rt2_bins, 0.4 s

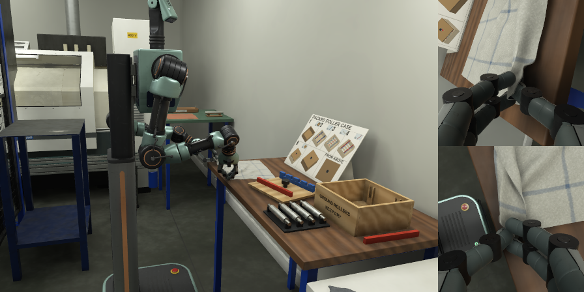R 347 -127 23, 17 44 -88, 96 -28 5, 0, tips 0 -7 145, 12 3 147, -12 1 146. L 360 129 31, 77 -42 -48, -60 -22 -77, 0, tips 0 7 146, 12 -3 148, -12 -1 147. Base. Camera -140 -1494 525, 30 92 -24, 95 -30 3

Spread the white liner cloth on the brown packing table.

0 148 128 159 130 108 147 255 128 128 128 128 128 128 128 128 128 148 128 157 127 141 124 255 128 128 128 128 128 128 128 128 128 128 128 128
